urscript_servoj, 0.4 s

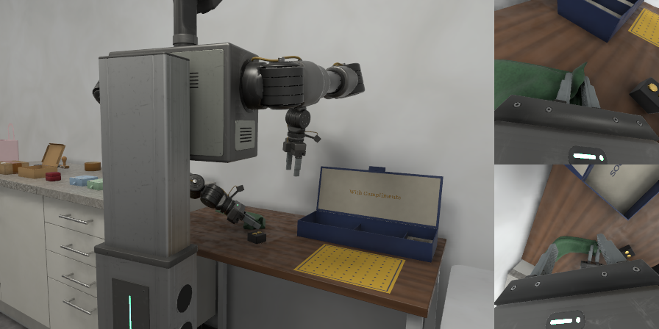R joints 98 19 -105 85 -69 5 28, 605 -134 227, 13 11 -99, -77 -62 -17, 75. L joints 51 25 -101 88 -1 -10 -127, 498 -31 18, 32 -79 -53, -93 -35 -4, 19. Torso joints 800. Base. Camera -773 -544 420, 91 40 -12, 41 -91 2
servoj([1.7135, 0.3309, -1.8339, 1.4802, -1.2127, 0.0801, 0.4865]) # right
rq_move(81) # right
servoj([0.8934, 0.4321, -1.7695, 1.5439, -0.0157, -0.1712, -2.2150]) # left
rq_move(212) # left
set_torso([0.800])
set_base([0.000, 0.000, 0.0000])

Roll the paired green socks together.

servoj([1.7137, 0.3303, -1.8341, 1.4782, -1.2128, 0.0812, 0.4852]) # right
servoj([0.9078, 0.4300, -1.7651, 1.5108, -0.0379, -0.1426, -2.2017]) # left
rq_move(216) # left
set_base([0.000, 0.000, -0.0002])
